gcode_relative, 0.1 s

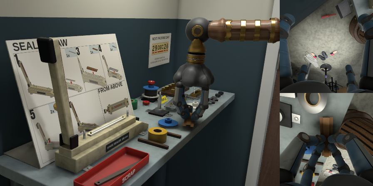R 375 -268 36, 0 -1 -100, -74 67 -1, 14, tips 0 -16 177, 17 2 178, 2 18 177, -17 -2 177. L 678 408 285, 0 0 -100, 0 -100 0, 195, tips 0 110 179, 110 0 179, 0 -110 179, -110 0 179. Base. Camera 270 694 365, 28 -92 -26, -95 -30 5

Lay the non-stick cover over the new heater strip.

T1 G91 G1 X2.0 Y0.8 Z3.3 A0.0 B0.0 C0.0 S0.0
